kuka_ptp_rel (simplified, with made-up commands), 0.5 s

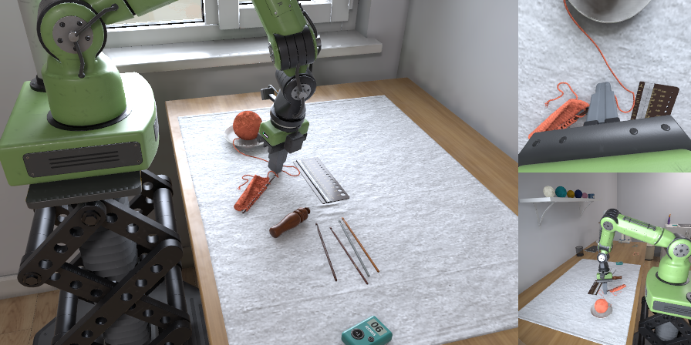R joints -6 64 -29 107 -40 16 68, 379 -4 17, -9 22 -97, 92 39 0, 0. Torso joints 222. Camera 133 -842 584, 20 81 -56, 97 -24 0

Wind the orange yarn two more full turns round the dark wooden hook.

PTP_REL {A1 -0.16, A2 0.05, A3 0.02, A4 -0.17, A5 0.07, A6 0.33, A7 -0.64}
